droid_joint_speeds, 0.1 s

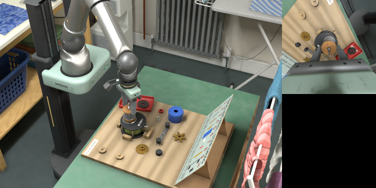R joints 24 22 -9 102 4 56 -94, 464 -257 141, 0 0 -100, -86 52 0, 51. Torso joints 528. Camera 992 -1269 1190, -32 69 -65, 91 42 -1

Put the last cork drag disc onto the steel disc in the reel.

[-0.14, 0.15, -0.18, 0.10, 0.13, -0.23, -0.11, 0.57, -0.002]
